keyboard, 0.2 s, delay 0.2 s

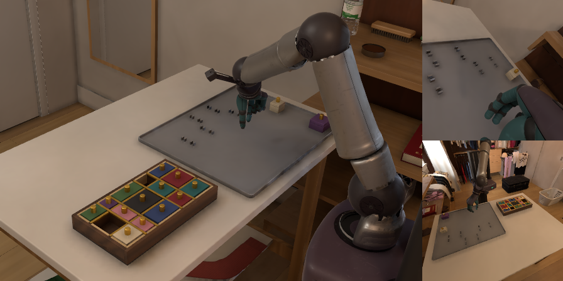R 144 779 1368, 1 100 0, 26 -1 97, 26, tips 15 26 125, 24 67 126, 7 68 125, -10 40 66, -21 39 59. Base. Camera 880, 3 53 85, 100 -6 0

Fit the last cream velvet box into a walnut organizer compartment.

> d25 w48 x1
